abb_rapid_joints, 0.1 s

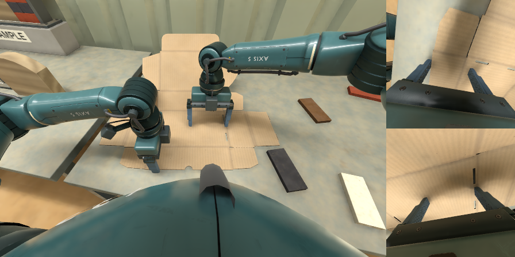R joints 98 10 -109 80 -70 79 -120, 450 -7 866, -16 -2 -99, 9 -100 0, 110. L joints 68 43 -76 132 -104 100 2, 317 133 863, 3 1 -100, 99 11 3, 89. Torso joints 336. Base. Head 6 51. Camera 101 8 1258, 63 7 -78, 11 -99 0
T_ROB_R: MoveAbsJ [97.7,9.7,-108.7,79.6,-70.4,79.3,-120.1], vmax, fine, tool0;
T_ROB_R: g_MoveTo 109.6;
T_ROB_L: MoveAbsJ [67.7,43.0,-75.8,132.0,-104.3,100.1,1.9], vmax, fine, tool0;
T_ROB_L: g_MoveTo 88.9;
Set_torso [335.7];
Set_base [0.0,0.0,0.0];
Set_head [6.1,51.1];

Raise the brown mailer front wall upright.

T_ROB_R: MoveAbsJ [96.8,9.4,-109.0,78.7,-70.2,79.2,-120.7], vmax, fine, tool0;
T_ROB_R: g_MoveTo 109.7;
T_ROB_L: MoveAbsJ [66.8,43.0,-76.2,129.7,-103.8,99.1,-0.1], vmax, fine, tool0;
T_ROB_L: g_MoveTo 81.1;
Set_torso [333.8];
Set_base [0.2,0.0,0.0];
Set_head [6.1,51.0];
